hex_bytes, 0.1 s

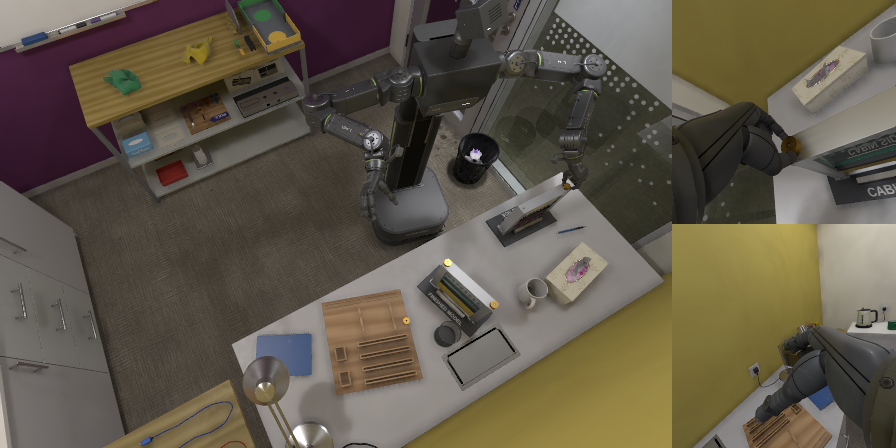R 120 995 523, 45 53 -72, -72 -27 -64, 81, tips 13 -10 103, 18 89 104, 3 90 105, -11 90 102, -24 88 86. L 872 1304 788, 0 100 0, -66 -1 75, 8, tips 12 -27 103, 13 -57 105, 5 -37 53, -8 -34 48, -18 -34 43. Base. Camera 2291, -2 90 43, 100 2 0

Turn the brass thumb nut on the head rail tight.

800800800800800800000800800800800800800800800800800800800800800800800800800800800800FFF800800800800800800800800800800800800800800800800800800
